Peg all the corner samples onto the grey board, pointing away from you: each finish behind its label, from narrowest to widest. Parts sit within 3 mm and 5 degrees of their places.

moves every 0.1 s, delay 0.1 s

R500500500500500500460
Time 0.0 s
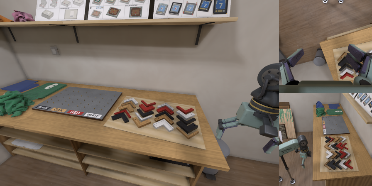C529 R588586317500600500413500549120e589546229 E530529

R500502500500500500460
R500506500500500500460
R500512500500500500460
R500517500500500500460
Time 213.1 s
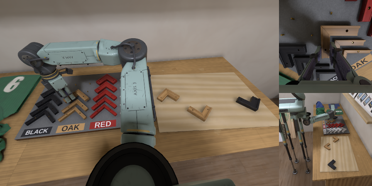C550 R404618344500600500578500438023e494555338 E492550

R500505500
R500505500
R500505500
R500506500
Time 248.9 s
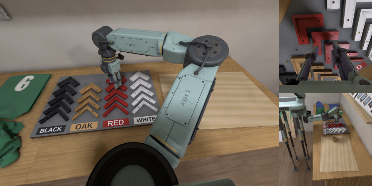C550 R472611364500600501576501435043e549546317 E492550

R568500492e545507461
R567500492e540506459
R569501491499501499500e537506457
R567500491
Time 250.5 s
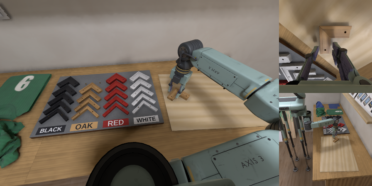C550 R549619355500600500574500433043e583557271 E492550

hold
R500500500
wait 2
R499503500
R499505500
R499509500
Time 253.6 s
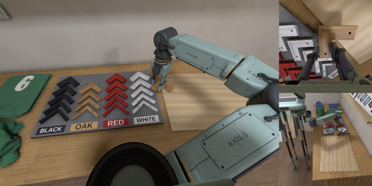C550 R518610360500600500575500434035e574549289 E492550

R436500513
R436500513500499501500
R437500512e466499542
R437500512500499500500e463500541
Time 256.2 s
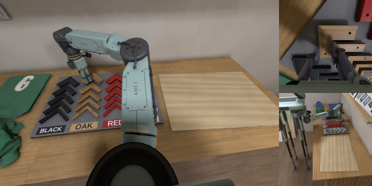C550 R416617380500600500578500438035e497555338 E492550

R500505500
R500505500
R500505500
R500506500
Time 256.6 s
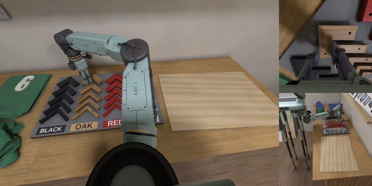C550 R416620380500600500579500438035e497556338 E492550

R500505500
R500504500
R500503500
hold
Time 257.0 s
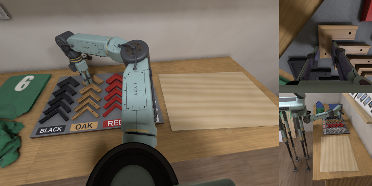C550 R416621380500600500579500438035e497556339 E492550

R500503500
hold
hold
R500500500
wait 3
R500500500500500500510
R500500500500500500504
hold
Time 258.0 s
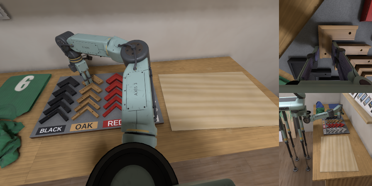C550 R416621380500600500579500438039e497556339 E492550

hold
R500499500
R500497500
R500492500
R500484500
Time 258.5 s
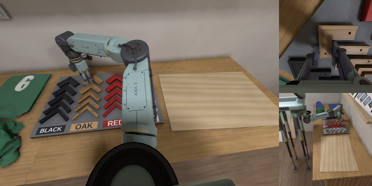C550 R416621380500600500579500438040e497556338 E492550

R500478500
R500474500
R501474499500500499540
R502474497500500499540
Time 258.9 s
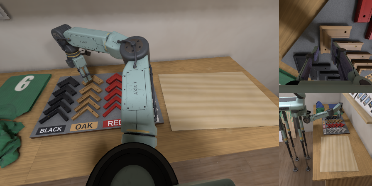C550 R417611380500600500579500438040e496551337 E492550

R505479492500500500540
R510485484500500500540
R516490475500500500540
R521495467499500500540e533499497
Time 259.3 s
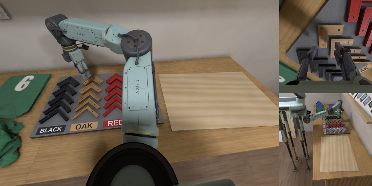C550 R419603375500600500579500438064e502546335 E492550

R522498464499500500540e535505498
R520501469499500500540e529503497
R515501475500500500534e521499496
R510500484
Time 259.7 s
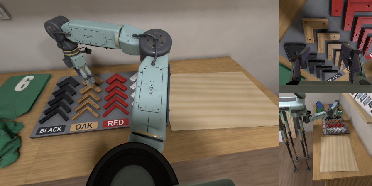C550 R428603362500600500579500438099e515546334 E492550

R504500493
R501500498
hold
hold
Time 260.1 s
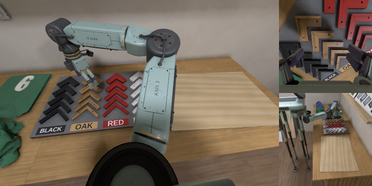C550 R430602359500600500579500438120e517546333 E492550

hold
hold
hold
hold
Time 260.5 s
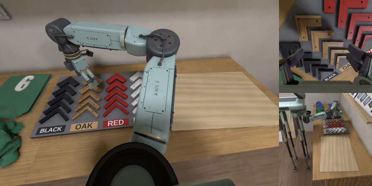C550 R430602359500600500579500438120e517546333 E492550

hold
hold
hold
hold
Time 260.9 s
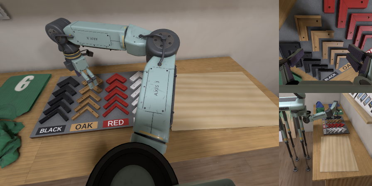C550 R430602359500600500579500438120e517546333 E492550

done
